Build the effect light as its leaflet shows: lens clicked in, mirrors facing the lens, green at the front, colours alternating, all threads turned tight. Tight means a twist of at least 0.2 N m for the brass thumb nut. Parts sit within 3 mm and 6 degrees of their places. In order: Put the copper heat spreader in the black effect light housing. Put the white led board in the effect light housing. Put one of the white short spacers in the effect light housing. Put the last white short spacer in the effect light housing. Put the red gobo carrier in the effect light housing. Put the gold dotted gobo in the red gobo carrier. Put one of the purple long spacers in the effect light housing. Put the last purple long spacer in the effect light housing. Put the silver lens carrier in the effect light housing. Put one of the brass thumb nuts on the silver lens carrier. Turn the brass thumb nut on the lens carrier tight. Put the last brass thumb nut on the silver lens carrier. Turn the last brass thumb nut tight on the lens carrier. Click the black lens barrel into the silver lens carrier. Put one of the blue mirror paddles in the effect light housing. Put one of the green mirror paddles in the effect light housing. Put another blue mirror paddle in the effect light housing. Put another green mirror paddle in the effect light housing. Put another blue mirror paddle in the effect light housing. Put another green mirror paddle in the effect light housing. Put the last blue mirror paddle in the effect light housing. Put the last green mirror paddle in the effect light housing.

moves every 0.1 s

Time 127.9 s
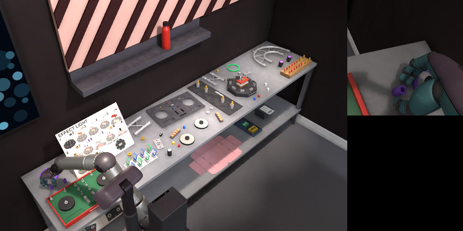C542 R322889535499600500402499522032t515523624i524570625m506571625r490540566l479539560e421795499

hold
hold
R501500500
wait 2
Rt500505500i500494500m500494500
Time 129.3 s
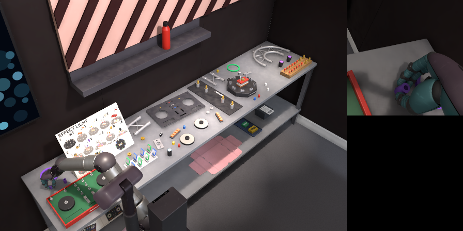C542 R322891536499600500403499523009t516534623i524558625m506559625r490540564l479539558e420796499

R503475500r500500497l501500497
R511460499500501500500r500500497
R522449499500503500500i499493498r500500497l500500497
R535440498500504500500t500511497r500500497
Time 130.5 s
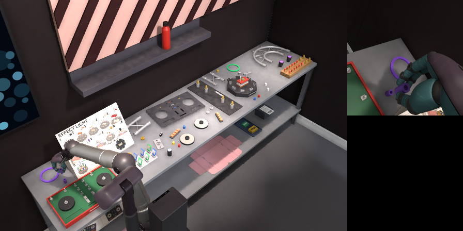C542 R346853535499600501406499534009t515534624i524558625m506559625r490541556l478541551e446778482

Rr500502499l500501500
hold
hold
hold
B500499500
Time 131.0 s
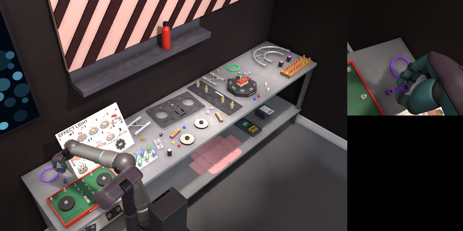C542 R347853535499600501406499534009t515534624i524558625m506559625r490543556l478542551e446778482

B500495500
B499491500
B499487500
B499484500
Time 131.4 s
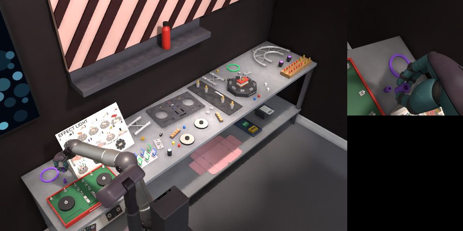C542 R349853537499600501406499534009t515534624i524558625m506559625r490543556l478542551e449778484

B499480500
B498477500
B498473500
B498470499
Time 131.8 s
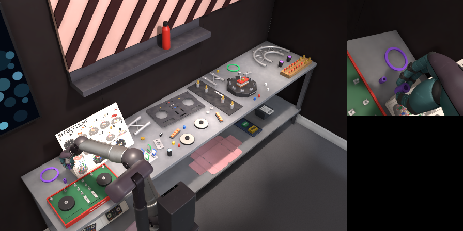C542 R357853543500600501406499534009t515534624i524558625m506559625r490543556l478542551e456778490

B498466499
B498463500
B497460500
B497457500
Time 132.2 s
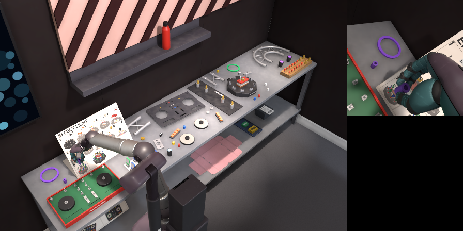C542 R369853553500600501406499534009t515534624i524558625m506559625r490543556l478542551e469778500

B497454500
B497451500
B497448499
B496445499
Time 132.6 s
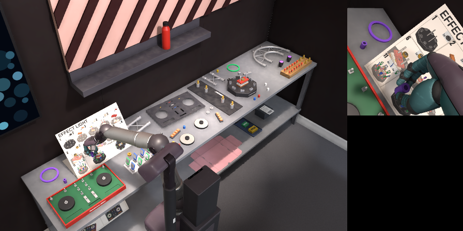C542 R385853566500600501406499534009t515534624i524558625m506559625r490543556l478542551e485778513

B496442500
B496440500
Rt502512496 B496438499
B496436499
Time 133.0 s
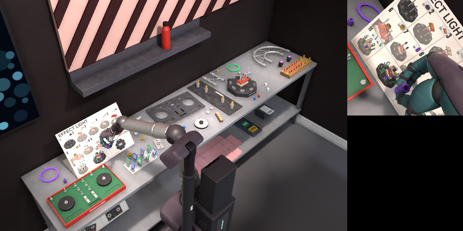C542 R405853582499600501406499534009t515534624i524558625m506559625r490543556l478542551e505778529

B496434500
B496432500
B495430499
B495429499
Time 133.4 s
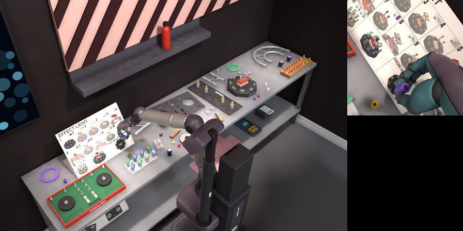C542 R428853600500600501406499534009t516535624i524558625m506559625r490543556l478542551e528778547

B495427499
B495426500
B495425500
B495424500
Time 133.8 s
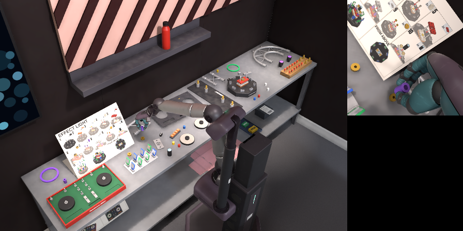C542 R453853620499600501406499534009t516535624i524558625m506559625r490543556l478542551e553778566

B495423499
B495423499
B495423499
Rt500511496i498493497m500495498 B495422500
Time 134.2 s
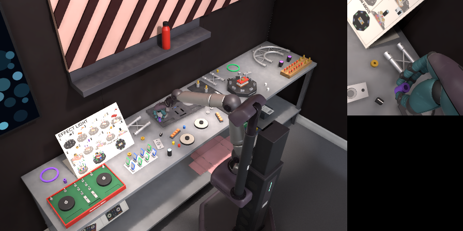C542 R479853640499600501406499535009t516535624i524558625m506559625r490543556l478542551e579778587

B495422500
B495422499
B495423499
B495423499
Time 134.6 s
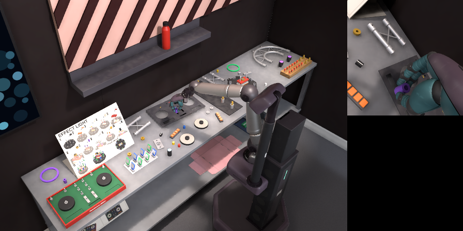C542 R506853661499600501406499535009t515534623i524558625m507559625r490543556l478542551e605778608

B495424500
B495425500
B495426499
B495427499
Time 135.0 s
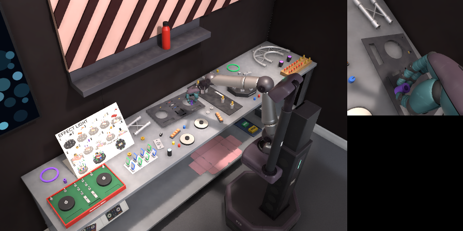C542 R532853681499600501406499535009t515534623i524558625m507559625r490543556l478542551e630778628

B495428499
B495430500
B495431500
B496433500
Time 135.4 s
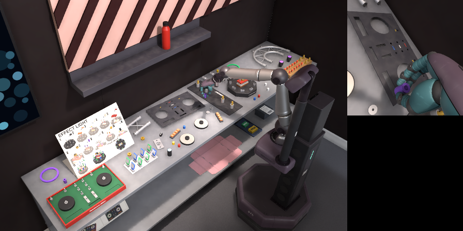C542 R556853700499600501406499535009t515534623i524558625m507559625r490543556l478542551e655778646

B496435499
B496438499
B496440500
B496442500
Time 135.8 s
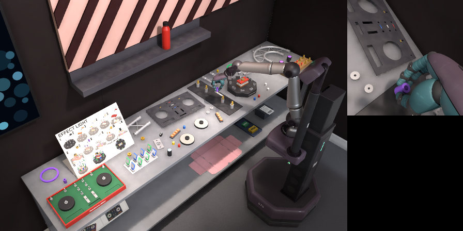C542 R577853717499600501406499535009t515534623i524558625m507559625r490543556l478542551e676778663

B496445499
B497447499
B497450500
B497453500
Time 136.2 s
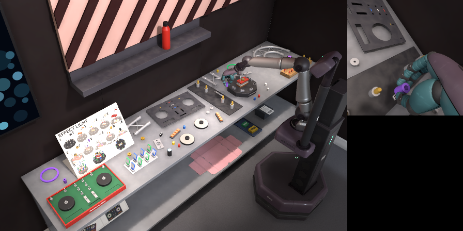C542 R595853731499600501406499535009t515534623i524558625m507559625r490543556l478542551e694778677

B497456500
B497459500
B497463500
B498466499
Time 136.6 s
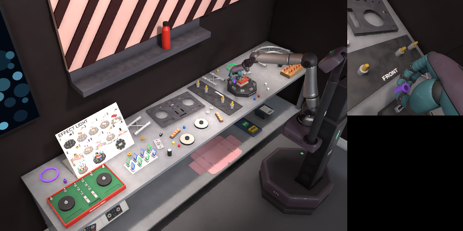C542 R610853742499600501406499535009t515534623i524558625m507559625r490543556l478542551e708778688

B498469499
B498472500
B498476500
B499479500
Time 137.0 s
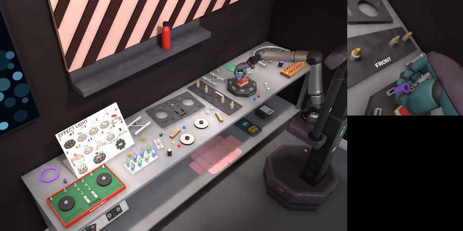C542 R619853749499600501406499535009t515534623i524558625m507559625r490543556l478542551e718778695

B499483500
B499487500
B499491500
B500494500
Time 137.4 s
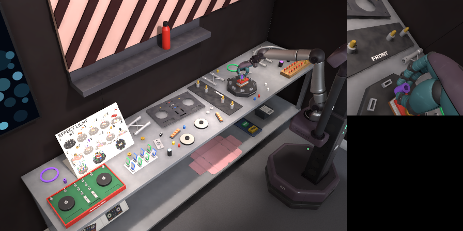C542 R624853753499600501407499535009t515534623i524558625m507559625r490543556l478542551e723778699

hold
hold
hold
hold
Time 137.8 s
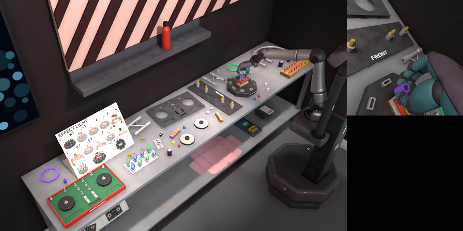C542 R624853753499600501406499535009t515534623i524558625m507559625r490543556l478542551e723778699

hold
R502496508500502500500
R502493517500504500500
R502494529500507500500
R503498536500509500500
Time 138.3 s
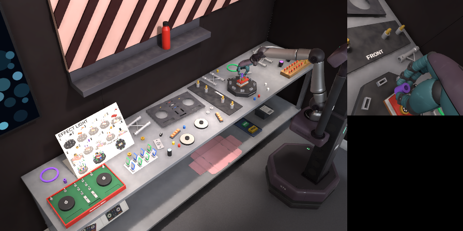C542 R625851757500600501408499539009t515534623i524558625m507559625r490543556l478542551e722779700

R502505533500508500500
R502510524
R502509514500503501500
hold
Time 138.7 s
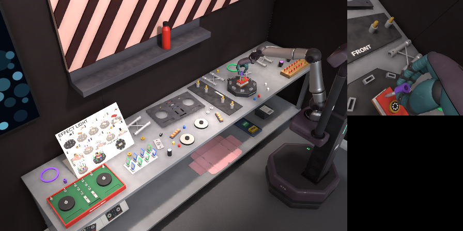C542 R625854766500600501411499545009t515534623i524558625m507559625r490543556l478542551e719780704

hold
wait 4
R502499500
hold
hold
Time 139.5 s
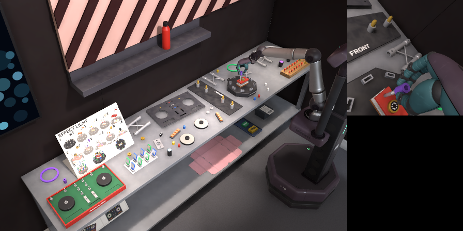C542 R625854767499600501411499545009t515534623i524558625m507559625r490543556l478542551e719780704

R502502499500500502500
R502504499500500503500
R502505499500500503500
R502504500
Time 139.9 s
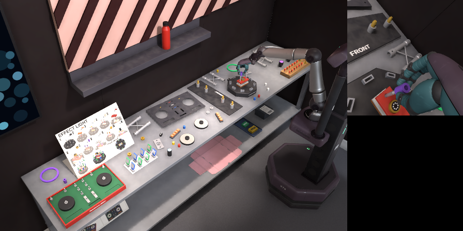C542 R625855767497600501411497545009t515534623i524558625m507559625r490543556l478542551e720780704

R502504500
R502504500500500501500
hold
hold
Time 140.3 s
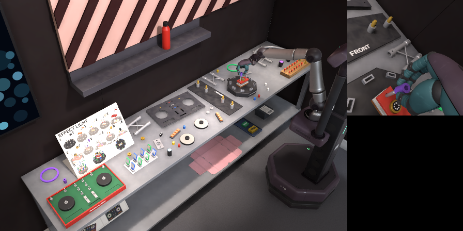C542 R625857767496600501411496545009t515534623i524558625m507559625r490543556l478542551e720780704

hold
hold
R500505499500500498500
R500510499500500497500
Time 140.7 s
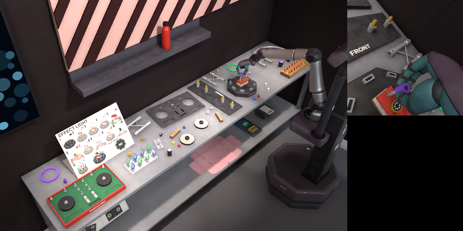C542 R625858767497600501411497545009t515534623i524558625m507559625r490543556l478542551e720780704

R500512499
R501510500
hold
hold
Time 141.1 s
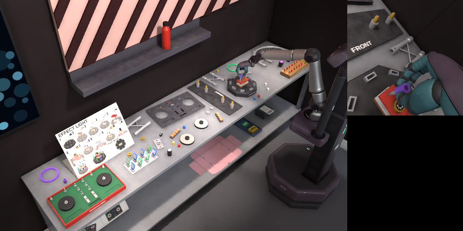C542 R625860767498600501411498546009t515534623i524558625m507559625r490543556l478542551e718781705

hold
R501500500
R501499500500500501500
hold
R501500500
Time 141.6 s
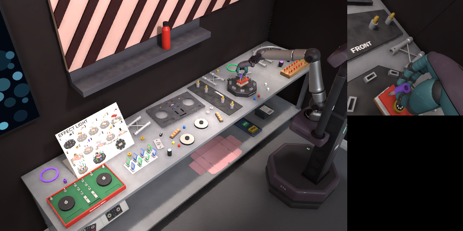C542 R625860767498600501411497546009t515534623i524558625m507559625r490543556l478542551e718781705

R501500499
hold
R502500499
hold
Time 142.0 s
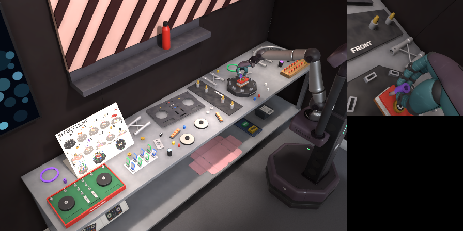C542 R625861766497600501411497546009t515534623i524558625m507559625r490543556l478542551e718781705

R502500500
hold
R502501501
hold
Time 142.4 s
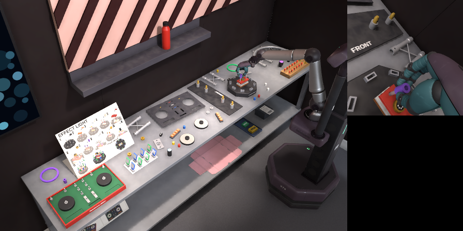C542 R625861767497600501411497545009t515534623i524558625m507559625r490543556l478542551e719781705

R501501500
hold
hold
R501500500
hold
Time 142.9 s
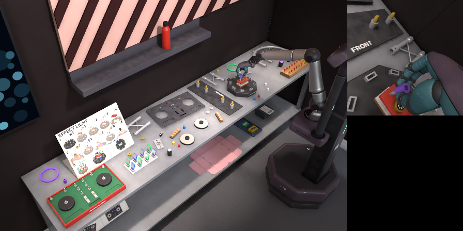C542 R625861767497600501411497546009t515534623i524558625m507559625r490543556l478542551e718781705

hold
R501508500
R501516499
R501522499
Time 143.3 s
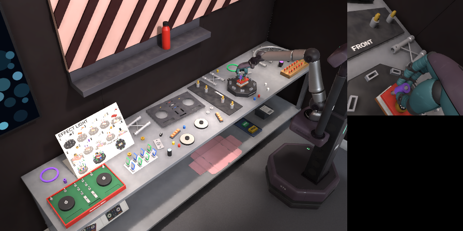C542 R625864767497600501411497546009t515534623i524558625m507559625r490543556l478542551e718781706

R502522499
R502516500
hold
Rt502511497i499494498m499494498
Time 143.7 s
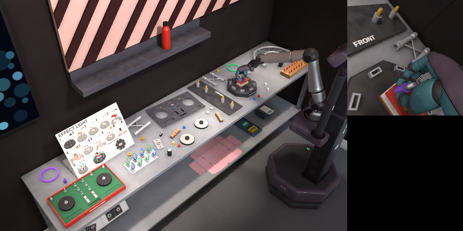C542 R625869767497600501411497546009t515534623i524558625m507559625r490543556l478542551e717782707

hold
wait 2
Rt500505499i499497499m500497499
Rt499500500i500499500m501500500
Rt500498500i500502500m500502500
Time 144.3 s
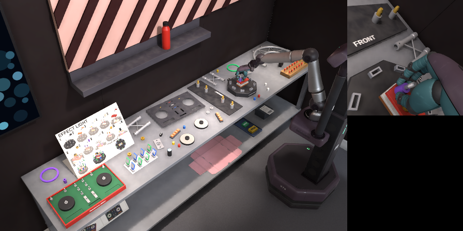C542 R625869767497600501411497546010t516534624i524559625m506559625r490543556l478542551e717782707

R501497499t500496500i500504500m500504500
R501487499t500490500i500511500m500511500r500499502l500499501
R502473498501499500500i500512500m500512500r500497503l500499504
R506458492500494500500t500494500i500508500m500507500r500498506l500499503
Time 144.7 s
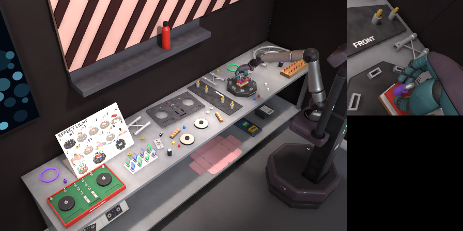C542 R625867766497600501411497545028t515526624i524568625m506569625r490542558l478541553e717781706

R511451485500487500500i500502500r500499504l501499505
R515458478500481500500m500499500l501499504
R517471475500479500500r500500502l500500503
R513485480500483500500r500500502l500500502
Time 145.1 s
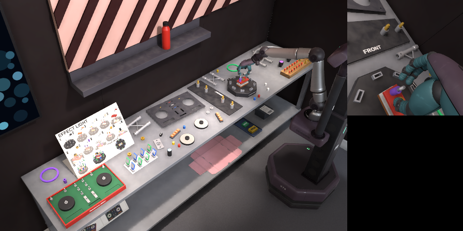C542 R629854761498600501405497530032t515524624i524570625m506570625r490540562l478540558e725779703

Rr500500502
Rr500500502
Rr500500502
Rr500500502l501499501
